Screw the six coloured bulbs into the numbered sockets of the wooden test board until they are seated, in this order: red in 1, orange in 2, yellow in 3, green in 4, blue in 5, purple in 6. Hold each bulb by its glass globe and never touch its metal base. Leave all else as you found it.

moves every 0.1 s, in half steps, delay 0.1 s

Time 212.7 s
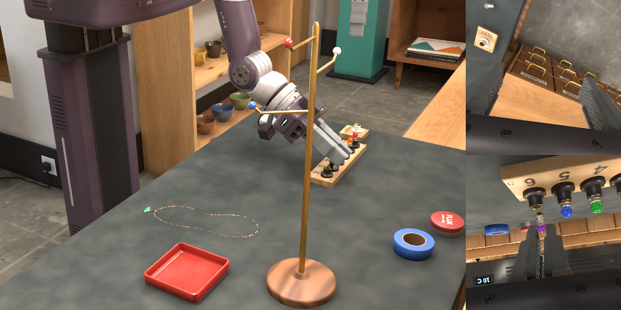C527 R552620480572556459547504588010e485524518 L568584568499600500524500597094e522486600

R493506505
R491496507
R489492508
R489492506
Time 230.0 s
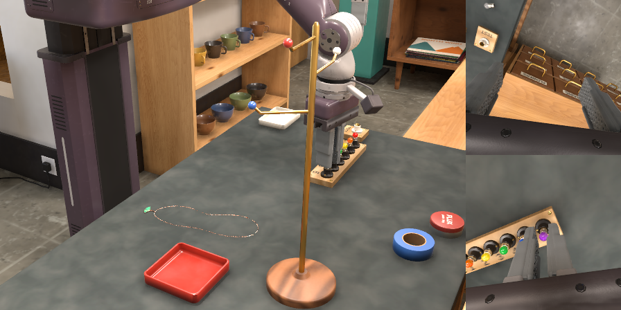C527 R545622484500600500433500426011e493528513 L568584568499600500524500597094e522486600

R498498502500500500497
hold
hold
R498498500500528500500
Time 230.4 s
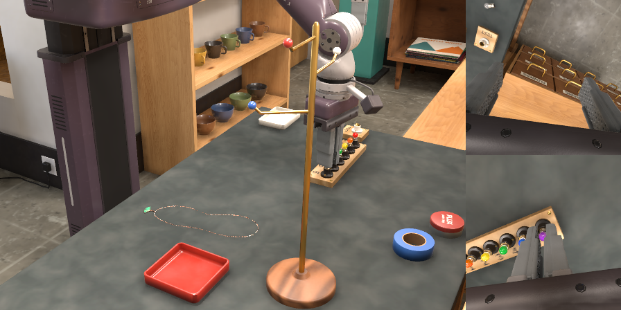C527 R545622484500600500433500426009e493528513 L568584568499600500524500597094e522486600

R498498500500574500500
R498498500500608500500
R498498500500620500500
R498498500500622500500
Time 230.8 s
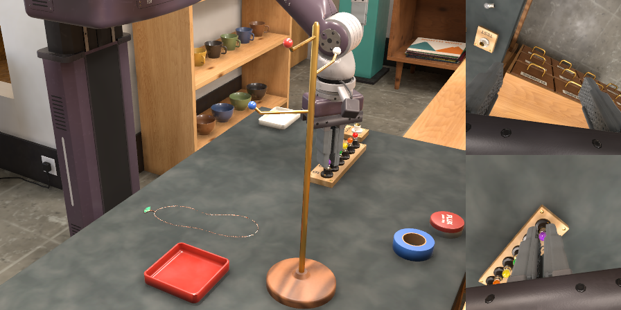C527 R545622484500600500403500475009e493529513 L568584568499600500524500597094e522486600

R498498500498622500500
R498498500498620500500
R498498500500622500500
R498498500500622500500
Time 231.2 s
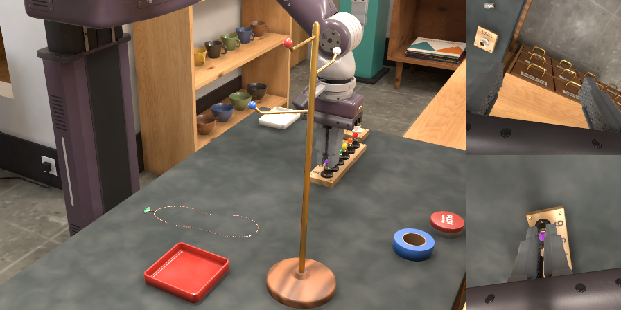C527 R545622484500600500428500569009e493529513 L568584568499600500524500597094e522486600

R498498500500620500500
R498498502498622500500
R498498502498622500500
R498498500500622500500
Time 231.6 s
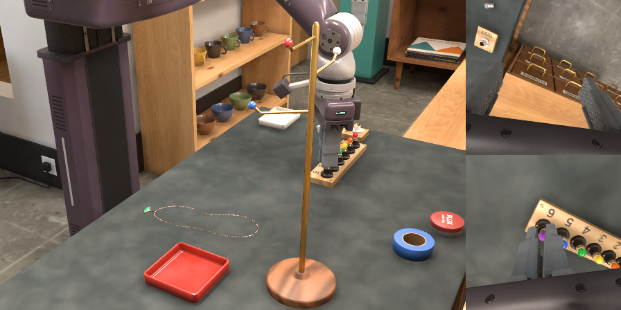C527 R545622484500600500497500600009e493529513 L568584568499600500524500597094e522486600

R498498500500622498500
R498498500500622498500
R498496502500622500500
R498496502500620500500
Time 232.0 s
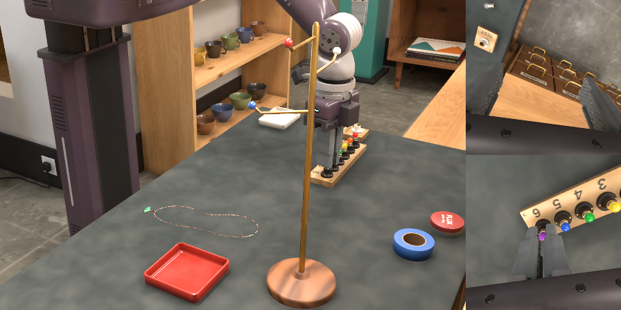C527 R545622484500600500576500565009e493529513 L568584568499600500524500597094e522486600

R498496502500622500500
R498496502500622498500
R498496502500622498500
R498496502500622500500
